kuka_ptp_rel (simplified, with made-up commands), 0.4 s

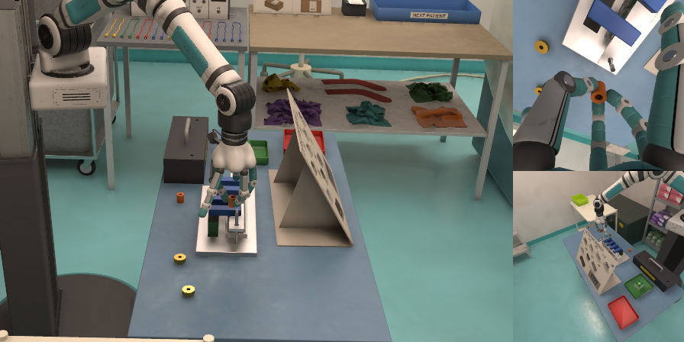R joints 53 50 74 0 55 -21, 451 -522 974, 0 0 -100, 85 -53 0, 16, tips 0 -15 146, 99 -32 140, 10 14 146, -10 13 146, -99 -32 141. Torso joints 760. Base. Camera 204 -1991 1802, 18 87 -45, 98 -18 4

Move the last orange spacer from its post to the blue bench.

PTP_REL {A1 5.76, A2 7.51, A3 -8.72, A4 -0.17, A5 1.20, A6 -43.89}
GRIP(0.6)
SET_thumb({thumb_x 0.0, thumb_y 1.6, thumb_z -0.2})
SET_index({index_x -3.2, index_y 1.1, index_z 1.6})
SET_middle({middle_x -1.0, middle_y -1.7, middle_z -0.8})
SET_ring({ring_x 1.0, ring_y -1.0, ring_z -0.2})
SET_little({little_x 1.1, little_y 0.2, little_z 1.7})
